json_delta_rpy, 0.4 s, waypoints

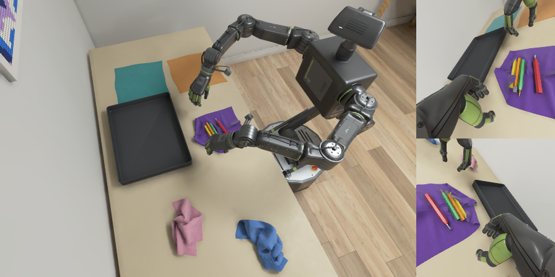R 618 -145 863, -1 1 -100, 82 57 -1, 39, tips 15 20 124, 21 74 126, 4 74 125, -13 75 121, -27 76 109. L 637 147 872, 0 -1 -100, -77 64 0, 39, tips 15 -20 124, 21 -74 126, 4 -74 125, -13 -74 122, -28 -77 109. Base. Camera 861 637 1835, -17 -49 -85, -95 32 0

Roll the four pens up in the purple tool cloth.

{"right": {"position": {"x": 0.0, "y": -0.5, "z": -0.1}, "thumb": {"thumb_x": 0.2, "thumb_y": 0.4, "thumb_z": 0.0}, "index": {"index_x": 0.0, "index_y": 0.1, "index_z": 0.0}, "middle": {"middle_x": 0.0, "middle_y": -0.5, "middle_z": -0.1}, "ring": {"ring_x": 0.0, "ring_y": 0.1, "ring_z": 0.0}, "little": {"little_x": -0.1, "little_y": -0.3, "little_z": 0.0}}, "left": {"position": {"x": -13.2, "y": -79.3, "z": -15.8}, "rotation": {"roll": -0.2, "pitch": 0.4, "yaw": 26.1}, "thumb": {"thumb_x": 0.0, "thumb_y": -0.9, "thumb_z": 0.0}, "index": {"index_x": 0.0, "index_y": 0.6, "index_z": 0.0}, "middle": {"middle_x": 0.0, "middle_y": 0.3, "middle_z": -0.1}, "ring": {"ring_x": 0.0, "ring_y": 1.0, "ring_z": 0.0}, "little": {"little_x": 0.0, "little_y": 0.4, "little_z": 0.0}}, "base": {"forward": 0.1, "left": -0.2, "turn_left": 0.0}}
